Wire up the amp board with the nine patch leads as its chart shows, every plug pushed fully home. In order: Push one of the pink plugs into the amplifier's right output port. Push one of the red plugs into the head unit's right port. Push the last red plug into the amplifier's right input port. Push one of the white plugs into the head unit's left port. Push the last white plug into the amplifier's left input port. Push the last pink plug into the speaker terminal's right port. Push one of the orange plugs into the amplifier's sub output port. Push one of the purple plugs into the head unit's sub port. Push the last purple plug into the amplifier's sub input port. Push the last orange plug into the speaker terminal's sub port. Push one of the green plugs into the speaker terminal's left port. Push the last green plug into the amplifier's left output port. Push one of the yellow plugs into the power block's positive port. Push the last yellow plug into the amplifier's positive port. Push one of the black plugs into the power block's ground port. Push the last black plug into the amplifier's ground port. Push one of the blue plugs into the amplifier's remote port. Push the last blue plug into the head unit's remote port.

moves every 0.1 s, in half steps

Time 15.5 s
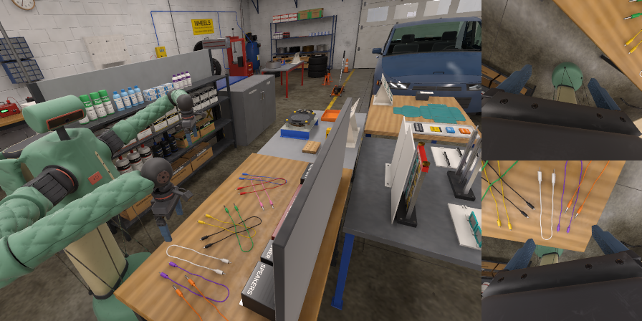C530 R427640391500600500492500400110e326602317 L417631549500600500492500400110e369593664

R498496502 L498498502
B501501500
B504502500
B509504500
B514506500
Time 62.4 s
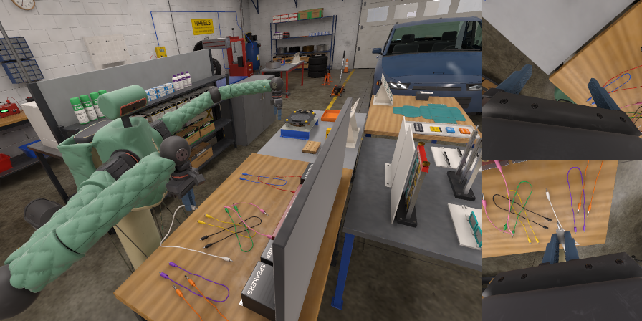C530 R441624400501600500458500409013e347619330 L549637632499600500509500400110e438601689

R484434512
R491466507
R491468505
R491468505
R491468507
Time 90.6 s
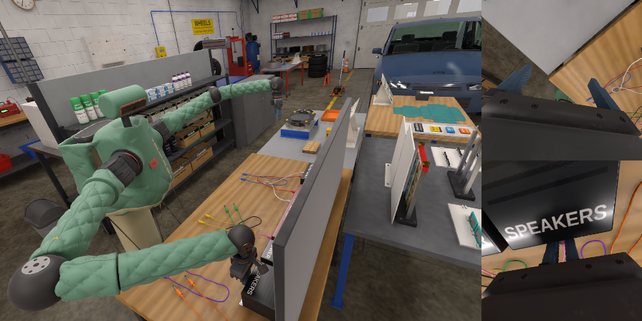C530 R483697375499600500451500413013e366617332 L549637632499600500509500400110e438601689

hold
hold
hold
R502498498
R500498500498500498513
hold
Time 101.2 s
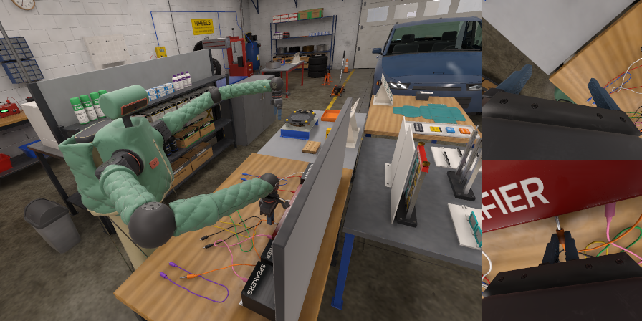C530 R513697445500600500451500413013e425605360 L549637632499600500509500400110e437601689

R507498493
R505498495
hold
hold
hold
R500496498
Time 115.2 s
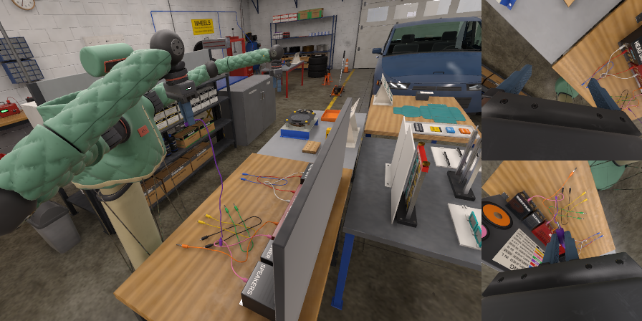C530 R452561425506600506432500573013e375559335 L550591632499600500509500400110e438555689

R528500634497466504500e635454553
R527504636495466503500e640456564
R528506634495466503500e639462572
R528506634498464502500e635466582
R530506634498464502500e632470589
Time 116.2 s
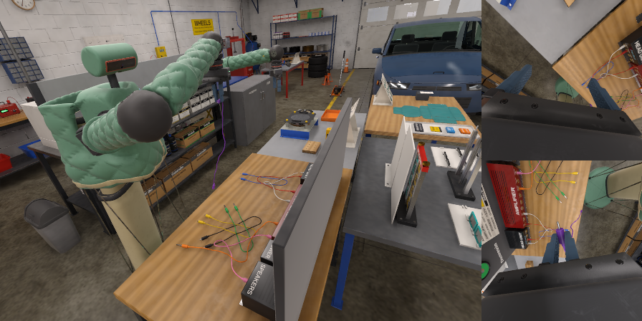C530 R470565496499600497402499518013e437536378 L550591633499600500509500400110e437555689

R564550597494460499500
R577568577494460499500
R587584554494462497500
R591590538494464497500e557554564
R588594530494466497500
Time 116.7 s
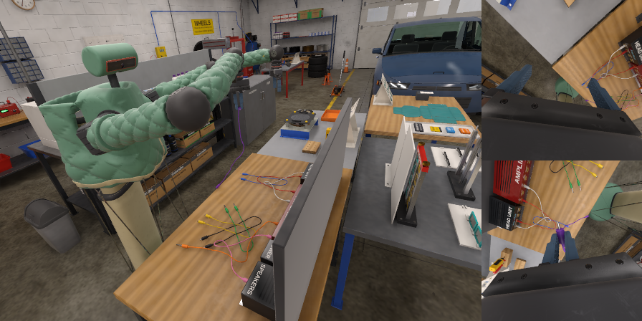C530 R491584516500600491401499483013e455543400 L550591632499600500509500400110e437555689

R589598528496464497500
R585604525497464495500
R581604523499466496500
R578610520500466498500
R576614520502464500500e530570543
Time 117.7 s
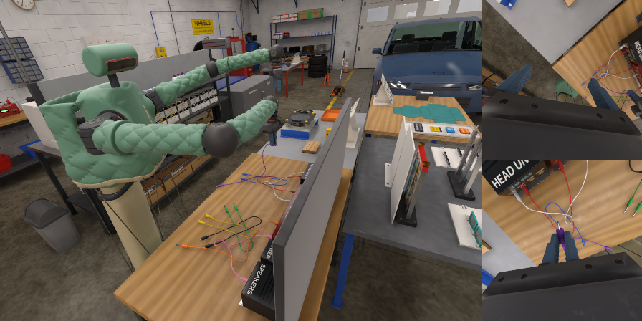C530 R530643530504600495431499427013e470578420 L549591632500600500509500400110e437555689

R556624507505468505500
R559622501505472505500
R562622493503478505500
R566618476504486503500
R568614464502492500500
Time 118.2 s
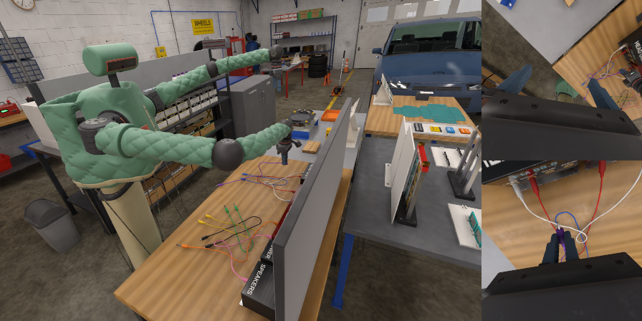C530 R546676531499600500450499414013e472597430 L550591633500600500509500400110e437555689

R563598459
R553586462
R537564467
R524542475
R511520483
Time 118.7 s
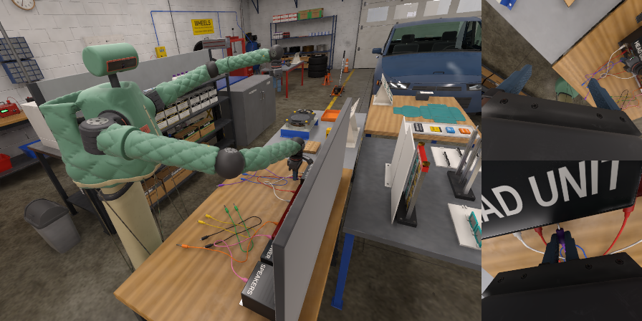C530 R559696524499600500451500413013e472608436 L550591632499600500509500400110e437555689

R504504490
hold
hold
hold
hold
R499498496
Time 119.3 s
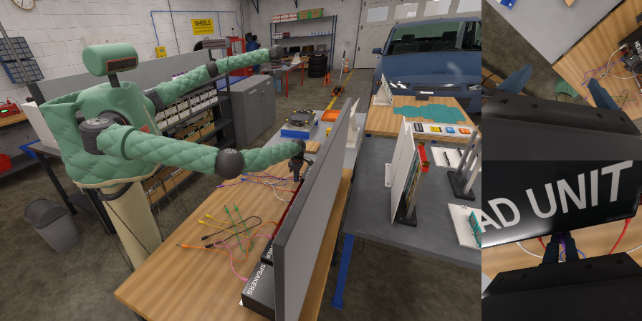C530 R559697523499600500451500413013e472608436 L549591632499600500509500400110e437555689

R499496494
hold
hold
hold
R498498498
R501496494
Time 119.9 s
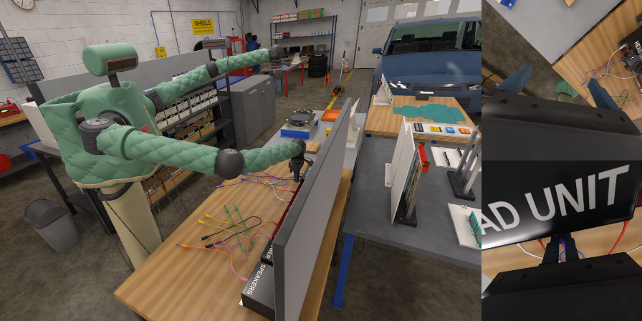C530 R560697523499600500451500413013e472608436 L549591632499600500509500400110e437555689

R505496493
R507496491
R507496493
R507496493
R505496493
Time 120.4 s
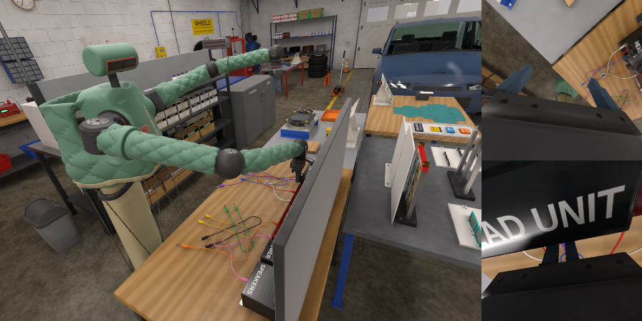C530 R562697521499600500451500413013e472608436 L549591632499600500509500400110e437555689

R505498491
R507498491
R510498489
R509498491
R512498490
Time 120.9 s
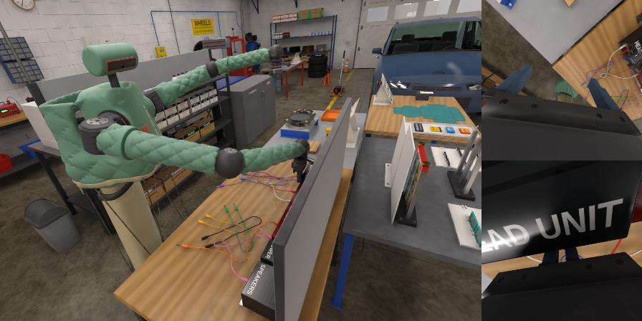C530 R563697520498600500451500413013e472609437 L549591633500600500509500400110e437555689

R512498490
hold
R505498493
hold
hold
R501498496
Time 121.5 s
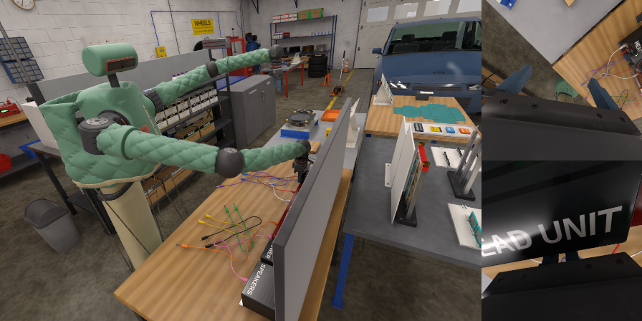C530 R564697520498600500451500413013e472609438 L549591633500600500509500400110e437555689

R498498498498500498514
hold
R498498498500500498500
hold
R494492501
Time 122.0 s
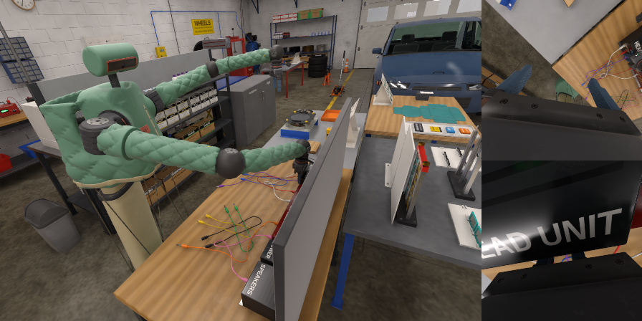C530 R565698520499600500451500413027e472608437 L550591632499600500509500400110e437555689

R492478501
R490458500500502500500
R477434503500510500500
R457418505500522500510
R420432510500544500500
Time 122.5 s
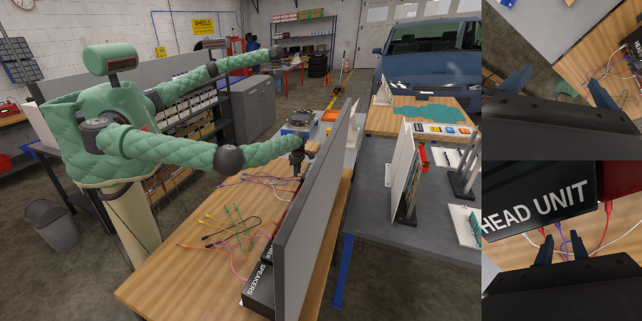C530 R558684521500600500442500419037e472602432 L550591632499600500509500400110e437555689

R389458511500564500500e491486456
R371482512500576500500e487500455
R371492512500578500500e486508461
R367500512502582502500e485518465
R369502512502582502500
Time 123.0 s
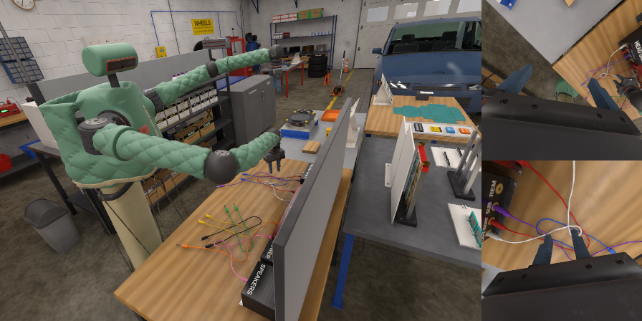C530 R526680525501600500403501475037e467599416 L549591633500600500509500400110e437555689

R367502512500582502500
R367504512500582502500
R364506513500582502500
R367508512500582502500
R366510514500582502500
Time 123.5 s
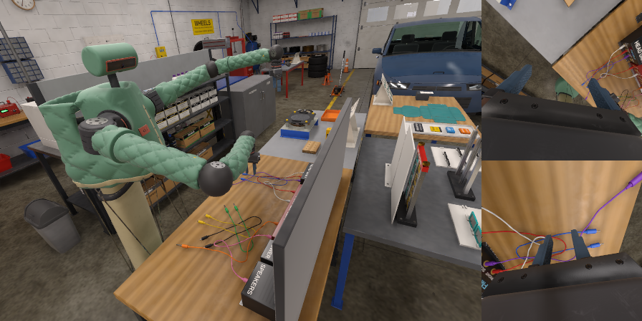C530 R491682528500600500412500547037e462605408 L549591632499600500509500400110e437555689

R367512512502582500500e486546496
R371512512500580500500e488548500
R369514512500580502500e487556506
R377516511500574502500e486562510
R387516511500568500500e486562512
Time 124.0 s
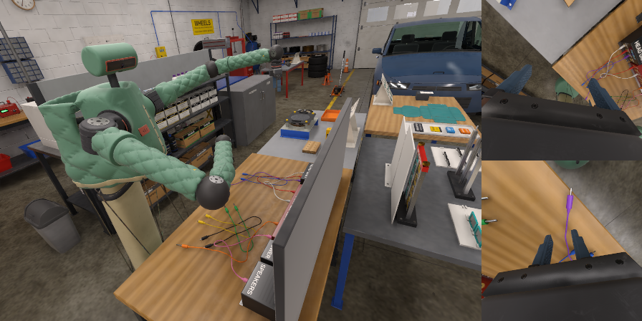C530 R459686532500600500463500593037e458618406 L549591633499600500509500400110e437555689

R416512507500552500500e488550512
R445506504500534502500e493534509
R474502500500516502500
R490500498500506500500
hold
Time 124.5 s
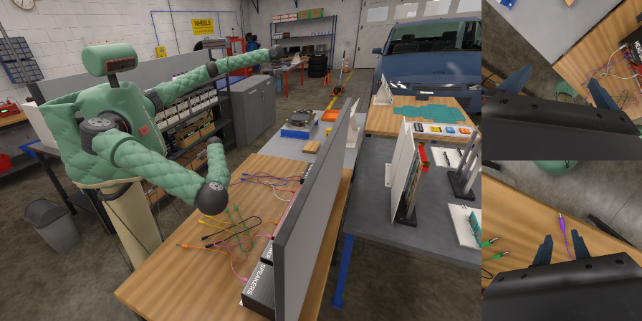C530 R449688533500600500484500599037e456626408 L550591632499600500509500400110e437555689

hold
R496504497500500500489
R496516497500502500500
R498534498500504500500
R499548496500506500500
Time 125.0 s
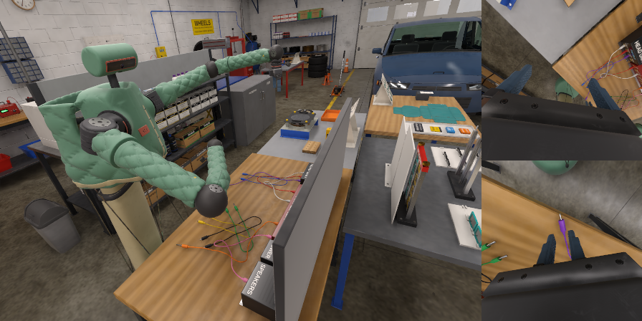C530 R449693533500600500486500599026e455628408 L549591633500600500509500400110e437555689

R499554496500506500500
R499554496
R496540497
R496524497
R498510498
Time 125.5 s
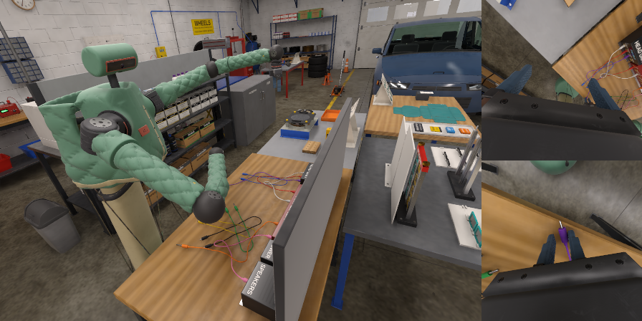C530 R449704533500600500488500599026e452635408 L549591632499600500509500400110e437555689

hold
hold
R496498499500500500475
hold
hold
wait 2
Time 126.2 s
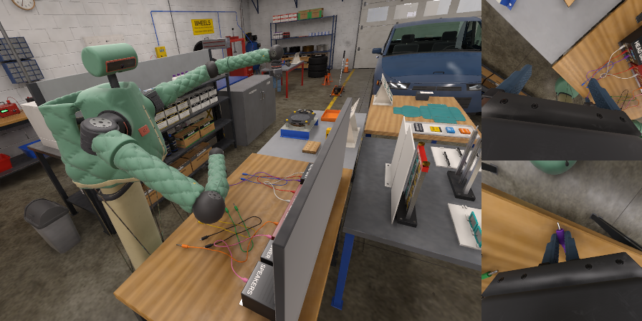C530 R449704533499600500488500599013e452635408 L549591632499600500509500400110e437555689

hold
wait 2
R498480498e506488501
R500460498e510478500
R505430495500496500500e517460497
R514414486500486500500e520442489
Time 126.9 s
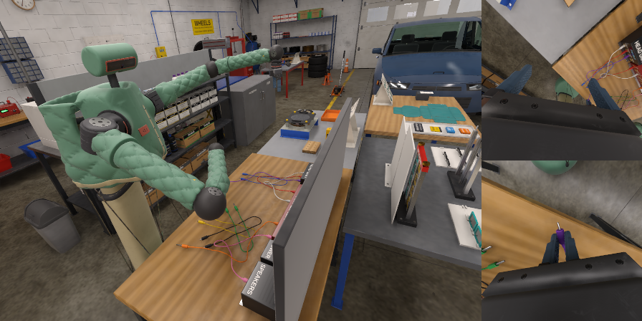C530 R450694532500600500486500599013e454630407 L549591632499600500509500400110e437555689

R542422466500458500500
R571446444500432500500
R588472431502418500500
R590490427502414500500
R588500429500414500500
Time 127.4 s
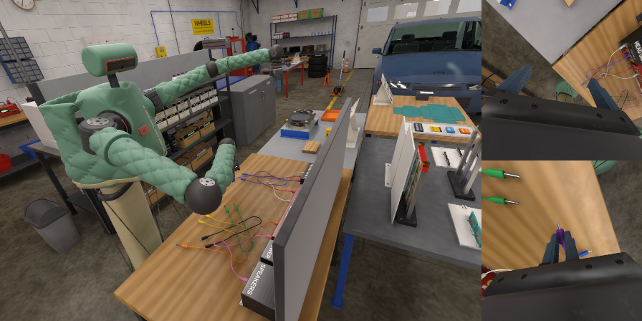C530 R470685516499600500429499570013e453612394 L550591632499600500509500400110e437555689

R592500429500412498500
R592500429500414498500e489456468
R592500427500412498500e490458472
R590500427500412500500e491466478
R593502425500410500500e495464483
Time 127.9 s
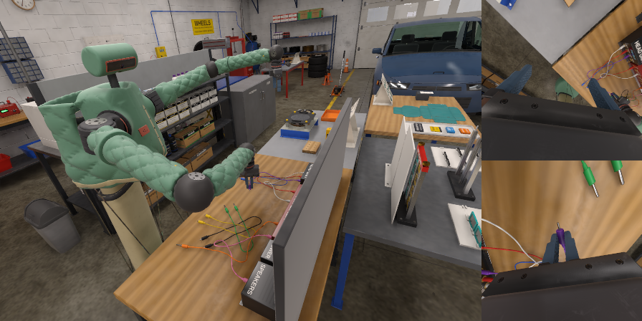C530 R494686498499600500400499498013e449600384 L549591633500600500509500400110e437555689

R590500429500414500500e501458492
R587500433500416498500e503468496
R590500431500414498500
R590506429500414500500
R588514431500420500500
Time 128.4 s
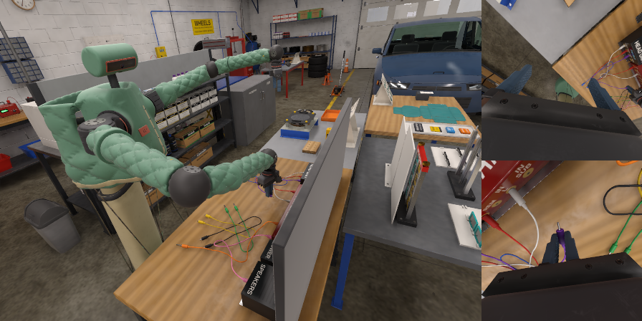C530 R518687480499600500429499429013e448592381 L549591632500600500509500400110e437555689

R581532438500436498500
R562544453500456498500
R539544470500478498500
R518530487
R505514495
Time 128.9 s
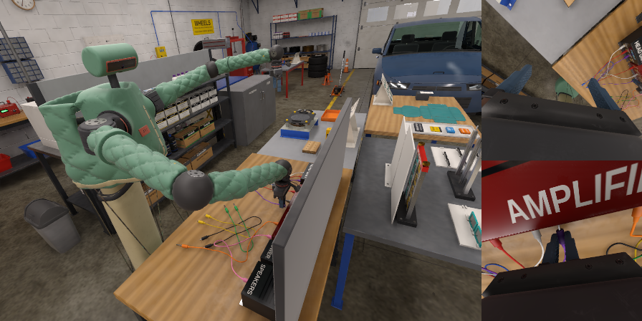C530 R531697471500600500450500413013e449597383 L550591632499600500509500400110e437555689

hold
R496496499
hold
R498498500500498500500
hold
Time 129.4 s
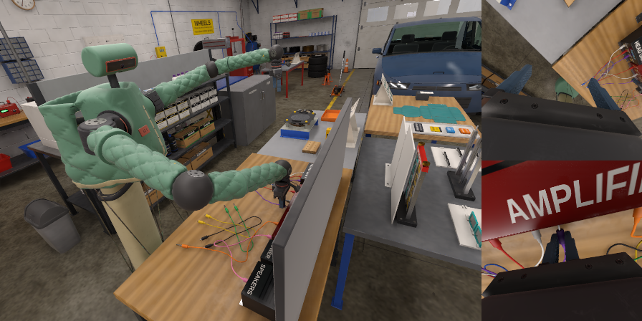C530 R531697471500600500451500413013e449597383 L549591632499600500509500400110e437555689

R501498496
R505496495
R507496493
R507498495
R505498493
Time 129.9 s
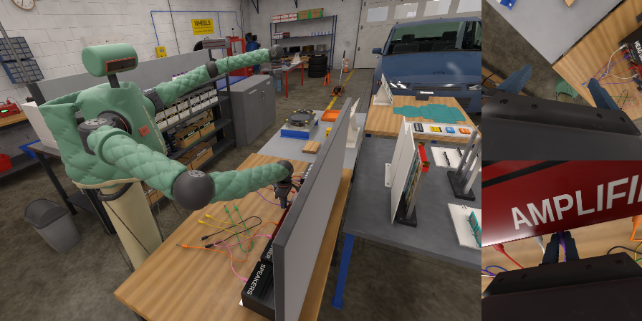C530 R533698470500600500451500413013e449597384 L549591632499600500509500400110e437555689

R505496495
R505496495
hold
hold
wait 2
R503498496
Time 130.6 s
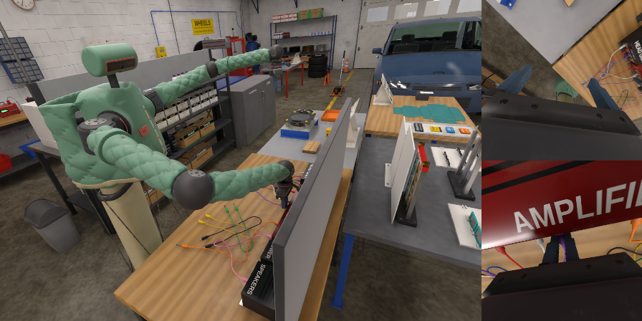C530 R533697469500600500451500413013e450597384 L549591632499600500509500400110e437555689

R507500493500500500500
R509500491
R511500492
R511500492
R514500490
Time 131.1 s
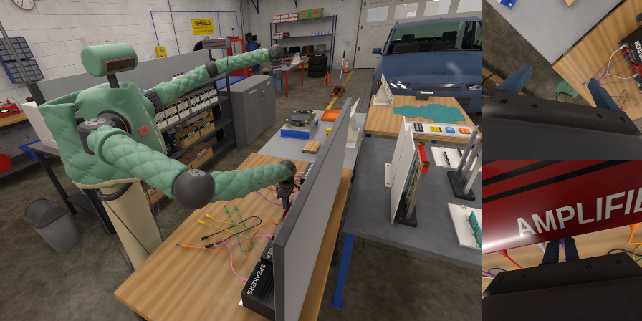C530 R535697469499600500451499413013e450598385 L549591633500600500509500400110e437555689

R514500490
hold
hold
R503500496
R498498498500500498513
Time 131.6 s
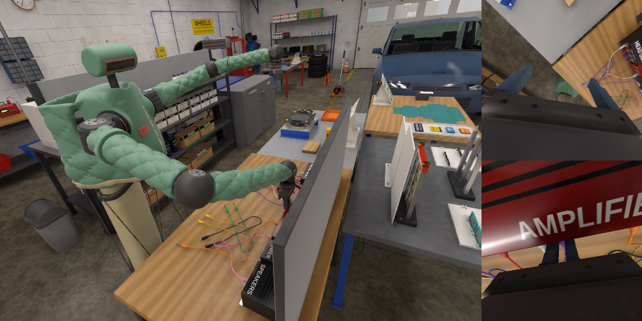C530 R536697468499600500451500413013e450598385 L549591632499600500509500400110e437555689

R498498500500500498500
hold
hold
R494492497
R494478499e508496511
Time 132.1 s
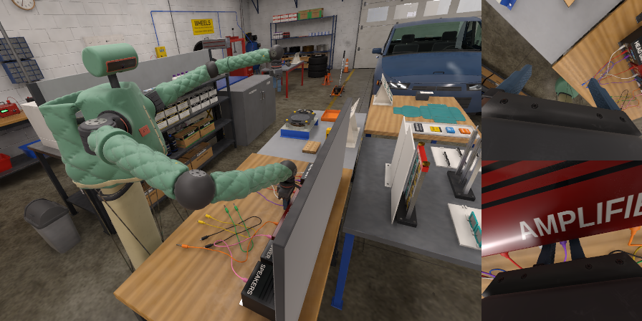C530 R536697468499600500451500413026e450597384 L550591632499600500509500400110e437555689

R492460499500502500500e507484507
R478436497500510500500
R459422492500522500510
R425430476500544500500
R397460462500566500500
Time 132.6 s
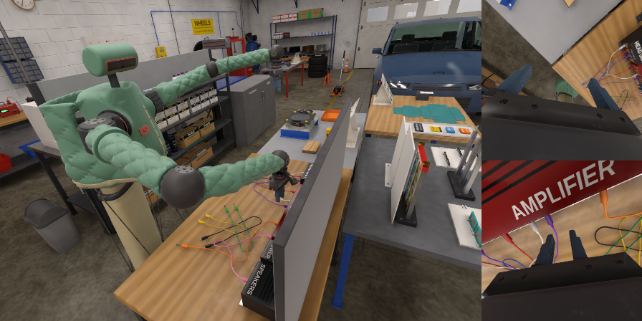C530 R524682465500600500432500427036e444589376 L550591632499600500509500400110e437555689

R380482451500580500500e436496431
R378494451500582500500e433502435
R378500451500582502500e434506441
R376504452500584502500e426512440
R380502453502582502500e422508441
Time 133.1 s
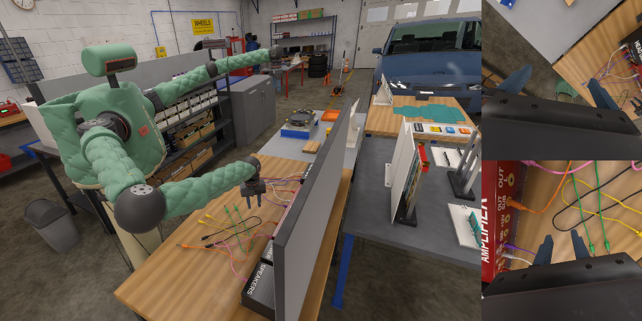C530 R493680453500600500400500493036e423588357 L549591632499600500509500400110e437555689

R380500451502582502500
R378504451500584502500
R376504452500584500500
R380506453500582500500
R378508451500584502500e403506459
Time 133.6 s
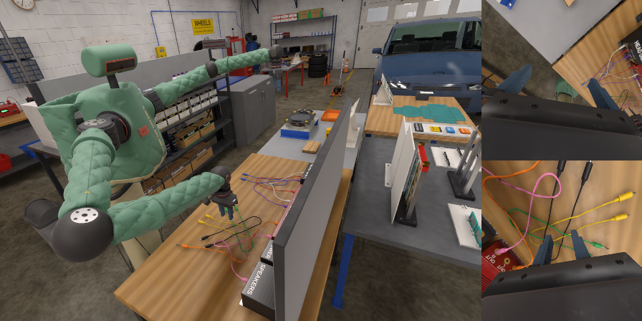C530 R461682441500600500423500564036e396591341 L549591632500600500509500400110e437555689

R378510451500584502500e399502462
R378512453500582500500e392500465
R380514453500582500500
R381512455500580502500
R385514456500578502500
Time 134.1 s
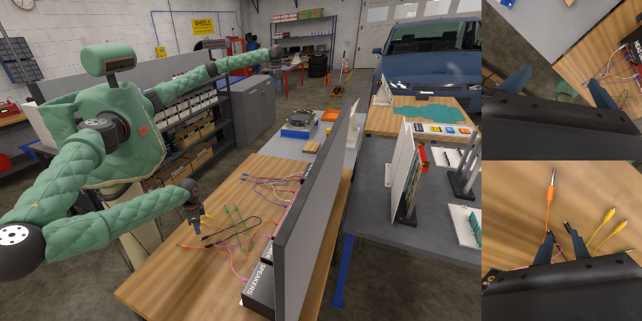C530 R430685429500600500487500599036e364590332 L549591632500600500509500400110e437555689

R401512462500568500500
R424510470500552500500
R448506480500536502500
R477502490500516502500
R492500499500506500500
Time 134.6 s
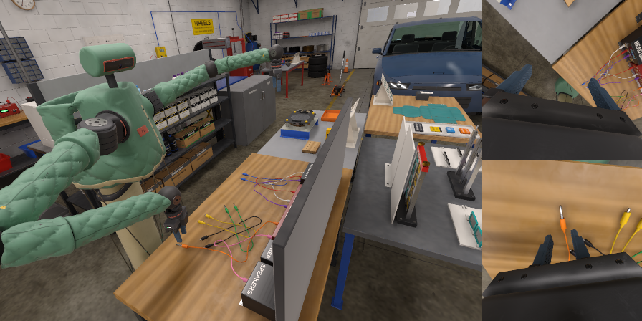C530 R415688423500600500522500598036e344587330 L549591632500600500509500400110e438555689

hold
hold
hold
hold
hold
